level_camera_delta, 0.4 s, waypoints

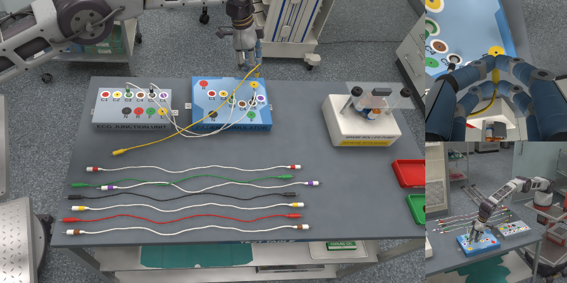R 175 652 717, 34 94 -10, 30 -1 95, 0, tips 18 -6 146, 18 5 147, -18 8 147, -18 -9 147. Base. Camera 767, 6 84 55, 100 -8 0

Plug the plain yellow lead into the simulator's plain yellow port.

R500510501500500500500t500509496i500486493m500484493r500514494 B500499500
